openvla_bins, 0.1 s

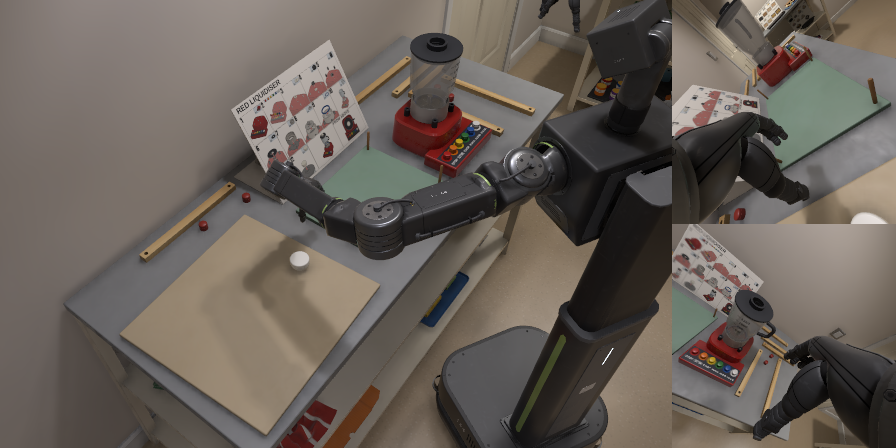R 552 -502 1474, 1 67 74, -69 -53 49, 81, tips 13 -10 103, 18 88 105, 3 90 105, -11 90 102, -24 88 86. L -63 -39 1491, 1 67 75, -49 66 -58, 63, tips 13 -1 105, 20 -77 105, 5 -77 105, -8 -34 56, -18 -33 50. Base. Camera 2051, -1 -67 -74

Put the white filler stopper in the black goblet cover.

128 128 128 128 128 128 255 128 128 128 128 128 128 128 128 128 128 128 128 128 128 128 123 146 125 126 130 130 198 128 128 128 128 128 128 128 128 128 128 128 128 128 128 128 128 128 128
